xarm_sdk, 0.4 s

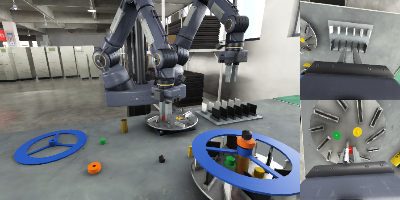R 407 -7 49, 0 0 -100, 90 43 0, 16. L 379 316 172, 0 0 -100, 0 100 0, 19. Base. Camera 975 -228 296, -92 26 -28, 28 96 -3
right.set_servo_cartesian([407.0, -6.6, 48.6, -180.0, 0.0, 115.4])
right.set_gripper_position(127)
left.set_servo_cartesian([378.8, 315.6, 171.8, 180.0, -0.1, -179.9])
left.set_gripper_position(145)
base.move(0.0, 0.0, 0.0)

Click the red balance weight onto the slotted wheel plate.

right.set_servo_cartesian([407.1, -6.0, 48.9, -179.9, 0.0, 115.4])
right.set_gripper_position(212)
left.set_servo_cartesian([378.9, 315.6, 171.7, 180.0, -0.1, -179.9])
base.move(-0.1, -0.2, 0.0)
